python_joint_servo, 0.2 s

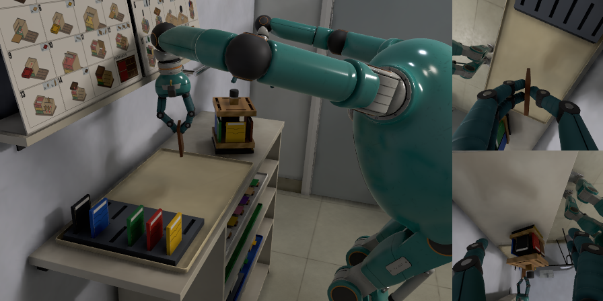R joints 101 59 -55 55 116 -96 -172, 619 -221 173, -14 55 -82, -97 -23 1, 126, tips 0 -75 146, 12 74 147, -12 74 147. L joints 124 84 -95 83 -67 91 57, 534 367 187, -11 -6 -99, 84 54 -12, 3, tips 0 10 145, 12 -10 146, -12 -10 146. Torso joints 385. Base. Camera -140 1273 611, 46 -79 -40, -86 -51 3
right.servo_j([1.755, 1.037, -0.966, 0.954, 2.028, -1.671, -3.001])
right.gripper.move(0.126)
right.move_thumb(0.000, -0.075, 0.146)
right.move_index(0.012, 0.074, 0.147)
right.move_middle(-0.012, 0.074, 0.147)
left.servo_j([2.164, 1.459, -1.652, 1.457, -1.172, 1.595, 0.999])
left.gripper.move(0.003)
left.move_thumb(0.000, 0.010, 0.145)
left.move_index(0.012, -0.010, 0.146)
left.move_middle(-0.012, -0.010, 0.146)
torso.move(0.385)
base.move(0.000, 0.000, 0.000)

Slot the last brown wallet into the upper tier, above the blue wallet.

right.servo_j([1.755, 1.038, -0.965, 0.955, 2.029, -1.671, -3.001])
left.servo_j([2.217, 1.312, -1.663, 1.441, -1.132, 1.631, 1.191])
left.gripper.move(0.000)
left.move_thumb(0.000, -0.003, 0.138)
left.move_index(0.012, 0.001, 0.142)
left.move_middle(-0.012, 0.001, 0.141)
